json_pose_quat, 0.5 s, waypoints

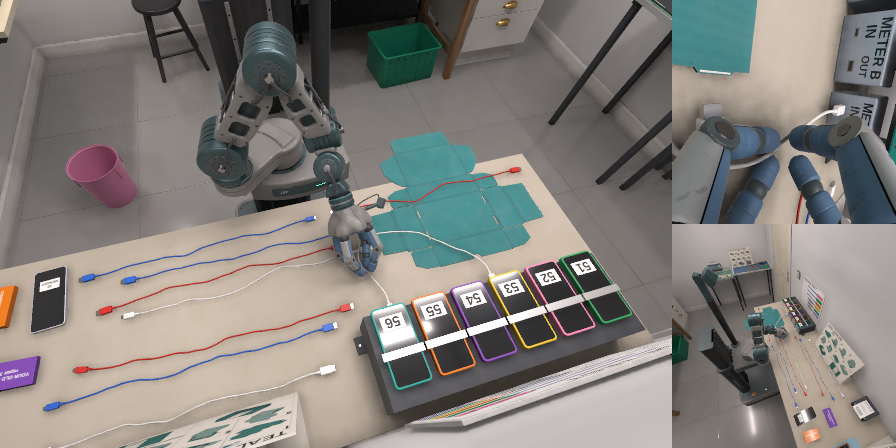R 463 124 846, 76 12 -64, 56 -63 54, 19, tips 0 -18 157, 20 0 157, 0 20 158, -19 0 158. Base. Camera 779 -64 1668, -47 17 -86, 29 96 2
{"arm": {"position": [0.463, 0.124, 0.846], "rotation": [0.132, 0.807, 0.410, 0.403], "gripper": 0.019, "thumb": [0.000, -0.018, 0.157], "index": [0.020, 0.000, 0.157], "middle": [0.000, 0.020, 0.158], "ring": [-0.019, 0.000, 0.158]}, "base": [0.000, 0.000, 0.000]}

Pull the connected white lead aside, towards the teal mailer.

{"arm": {"position": [0.463, 0.123, 0.844], "rotation": [0.131, 0.808, 0.410, 0.403], "gripper": 0.002, "thumb": [0.000, -0.010, 0.158], "index": [0.011, 0.000, 0.158], "middle": [0.000, 0.009, 0.158], "ring": [-0.009, 0.000, 0.158]}}
